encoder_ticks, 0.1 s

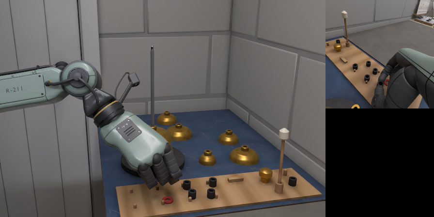R joints 10 -3 101 -24 -61 73, 587 -140 33, 40 14 -91, 34 -94 1, 1, tips 22 40 128, 24 69 131, 8 52 80, -13 49 71. Torso joints 771. Base. Camera 410 -749 400, 26 91 -32, 96 -27 0
2161,2019,3202,1776,1349,2877,1,22,40,128,24,69,131,8,52,80,-13,49,71,771,0,0,2048

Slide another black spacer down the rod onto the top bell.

2160,2021,3268,1803,1294,2826,0,23,48,125,26,61,127,8,53,77,-13,50,68,771,0,0,2048
